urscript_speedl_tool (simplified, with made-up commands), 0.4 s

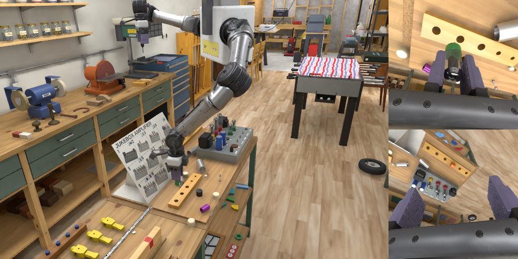R -285 180 1624, 0 100 0, -36 0 93, 94. L -88 669 1032, 0 100 -1, 24 1 97, 24. Base. Camera 808, -1 41 91, 100 2 0

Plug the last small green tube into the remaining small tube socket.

right: speedl(in_tool([0.000, 0.000, 0.000, 0.00, 0.00, 0.00]), a=5)
right: rq_move(0)
left: speedl(in_tool([-0.008, 0.277, -0.086, -0.01, 0.00, -0.22]), a=5)
left: rq_move(254)
set_base([0.000, 0.000, 0.000])
